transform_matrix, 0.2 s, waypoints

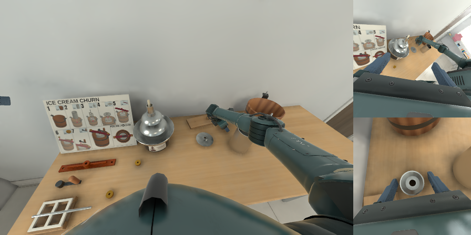R 601 -400 820, 11 -59 -80, -98 -18 0, 78. L 351 329 1273, 45 -76 -46, -68 -63 38, 110. Base. Head -8 44. Camera 111 -11 1414, 71 -10 -69, -14 -99 0
right matrix: 0.145 -0.983 0.114 0.601 -0.787 -0.184 -0.589 -0.400 0.599 -0.005 -0.800 0.820; gripper: 0.078
left matrix: 0.584 -0.675 0.451 0.351 -0.139 -0.630 -0.764 0.329 0.800 0.384 -0.462 1.273; gripper: 0.110
base: 0.000 0.000 0.000
head: -0.135 0.766

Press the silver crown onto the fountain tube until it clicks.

right matrix: 0.144 -0.983 0.114 0.601 -0.787 -0.184 -0.589 -0.400 0.600 -0.005 -0.800 0.820; gripper: 0.040
